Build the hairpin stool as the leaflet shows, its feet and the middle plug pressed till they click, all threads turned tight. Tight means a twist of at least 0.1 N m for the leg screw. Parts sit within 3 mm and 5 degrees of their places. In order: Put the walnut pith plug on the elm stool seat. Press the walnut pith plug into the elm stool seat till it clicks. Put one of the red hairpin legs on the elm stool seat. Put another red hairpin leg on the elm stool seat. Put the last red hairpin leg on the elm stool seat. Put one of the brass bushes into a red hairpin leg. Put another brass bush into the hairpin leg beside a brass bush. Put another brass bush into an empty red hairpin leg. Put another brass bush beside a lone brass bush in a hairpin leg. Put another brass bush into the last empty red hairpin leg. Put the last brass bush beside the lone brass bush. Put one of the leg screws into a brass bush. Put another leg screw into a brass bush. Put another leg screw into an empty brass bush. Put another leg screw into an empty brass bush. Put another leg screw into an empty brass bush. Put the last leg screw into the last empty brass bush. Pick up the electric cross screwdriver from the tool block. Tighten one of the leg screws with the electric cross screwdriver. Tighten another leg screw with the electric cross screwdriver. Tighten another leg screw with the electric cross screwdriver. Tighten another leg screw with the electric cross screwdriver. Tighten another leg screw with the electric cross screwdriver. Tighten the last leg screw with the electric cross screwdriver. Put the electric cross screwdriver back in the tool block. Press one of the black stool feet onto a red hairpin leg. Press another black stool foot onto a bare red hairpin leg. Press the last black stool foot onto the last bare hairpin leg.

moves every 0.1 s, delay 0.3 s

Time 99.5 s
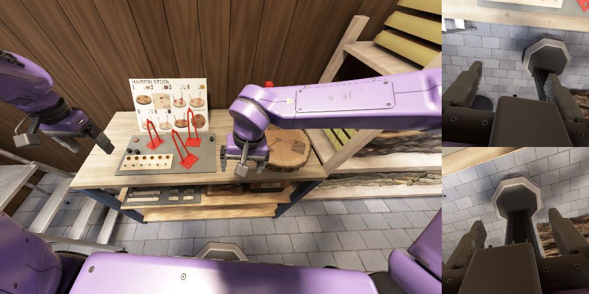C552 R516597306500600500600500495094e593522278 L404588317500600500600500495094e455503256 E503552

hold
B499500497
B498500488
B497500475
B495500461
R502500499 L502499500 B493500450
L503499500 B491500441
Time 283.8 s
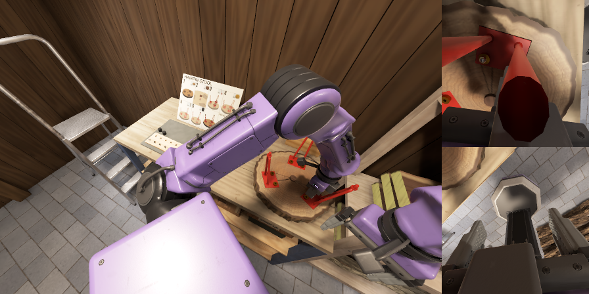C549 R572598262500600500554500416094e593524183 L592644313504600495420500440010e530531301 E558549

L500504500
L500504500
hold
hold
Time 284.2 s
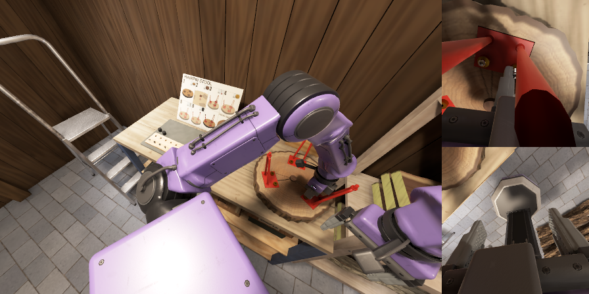C549 R572598262500600500554500416094e593524183 L592646313505600495420500440010e531533301 E558549

L500503501
L500502501
hold
L499502501
hold
L498502500
L499502499
L500500498
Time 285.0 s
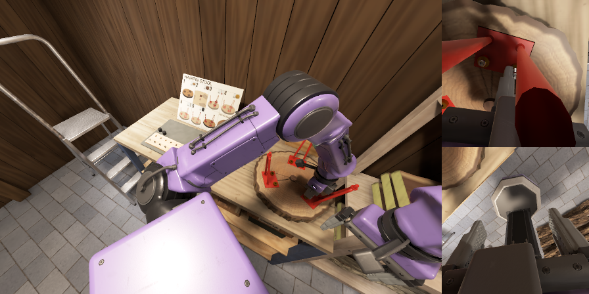C549 R572598262500600500554500416094e593524183 L592646313505600495420500440010e531533302 E558549

L501499498
L501499499
L502500500
L501500501
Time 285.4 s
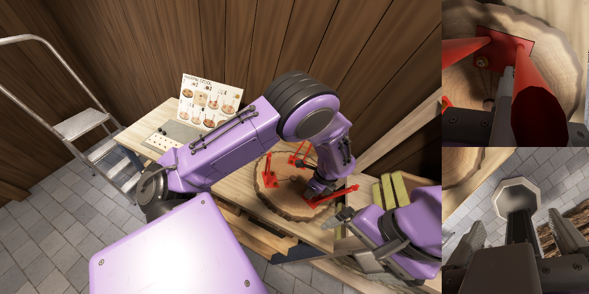C549 R572598262500600500554500416094e593523183 L592647313504600495420500440010e531533301 E558549

L501500502
L500500502
L499500501
hold
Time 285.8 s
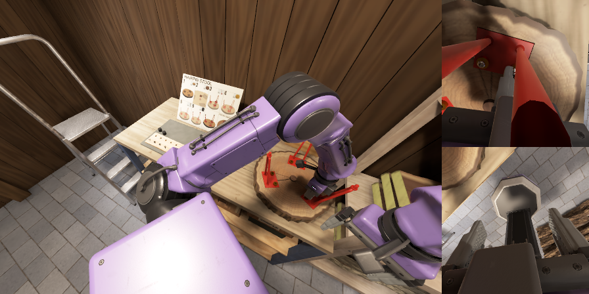C549 R572598262500600500554500416094e593523183 L592647313504600495420500440010e532533301 E558549

L499500499
L500501499
L500502499
hold
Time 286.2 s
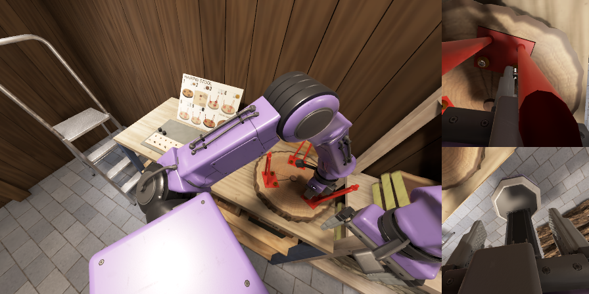C549 R572598262500600500554500416094e593523183 L592647313504600495420500440010e531533302 E558549

hold
hold
L500502500
L500504499
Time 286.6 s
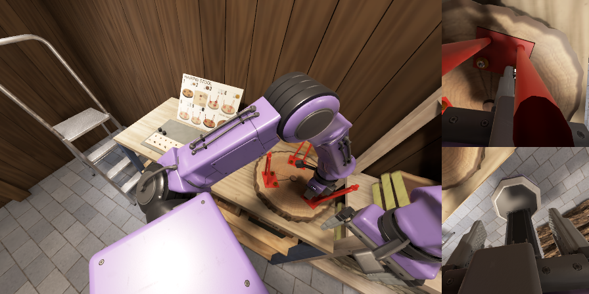C549 R572598262500600500554500416094e593523183 L592647313504600495420500440010e532534301 E558549

L500505499
L500504499
L500504499
L499503500
L499503500
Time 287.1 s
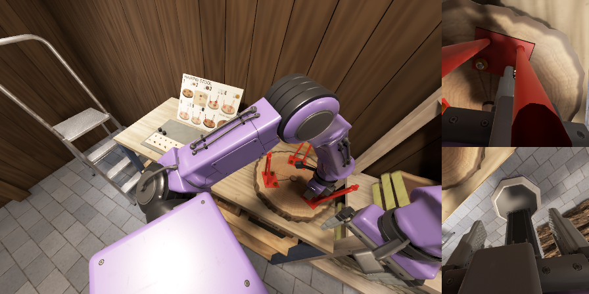C549 R572598262500600500554500416094e593523183 L592649313504600495420500440010e532534301 E558549

L499504500
hold
hold
L500503501
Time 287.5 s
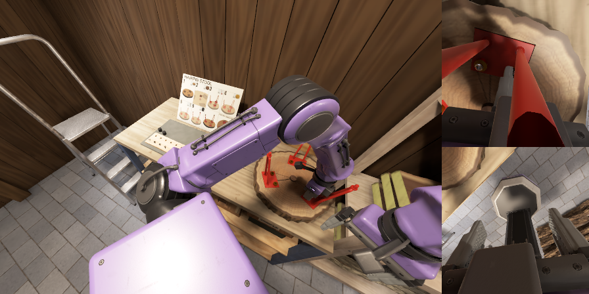C549 R572598262500600500554500416094e593523183 L592649313505600495420501440010e532535302 E558549

L500502501
hold
L499502501
hold
L498502500
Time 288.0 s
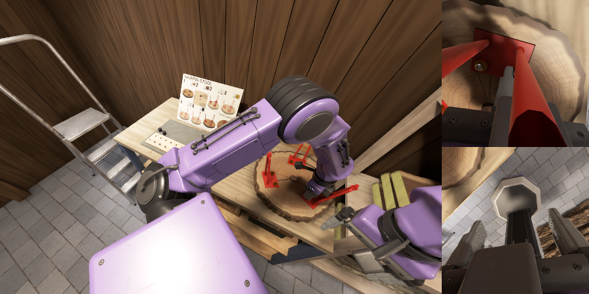C549 R572598262500600500554500416094e593524183 L592649313504600495420500440010e533535302 E558549

L498502499
L499502498
L501500498
L502499499
hold
L502500500
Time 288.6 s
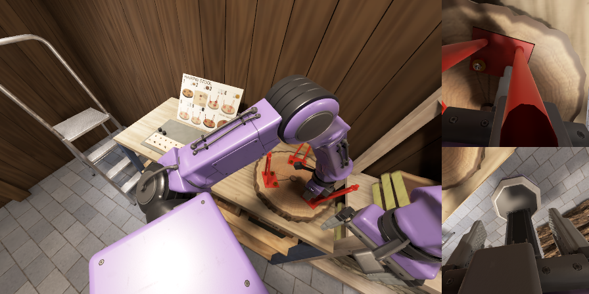C549 R572598262500600500554500416094e593523183 L592650312504600495420500440010e532535301 E558549

L502500501
hold
hold
L501500500
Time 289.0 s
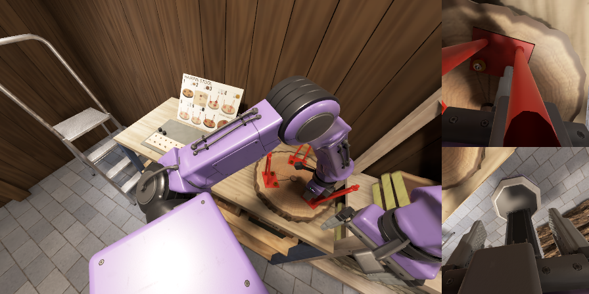C549 R572598262500600500554500416094e593523183 L592650312504600495420500440010e533535301 E558549

L501501500
L501502500
hold
hold
hold
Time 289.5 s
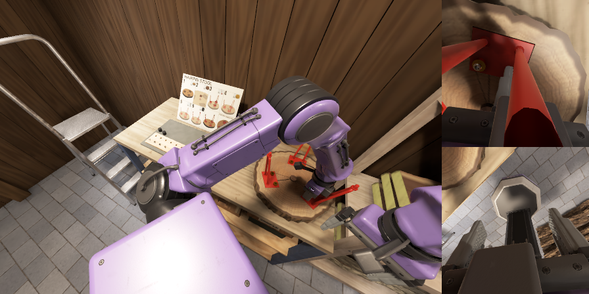C549 R572598262500600500554500416094e593523183 L592650313504600495420500440010e533535302 E558549

L501501500500500500515
hold
hold
hold
L499497500
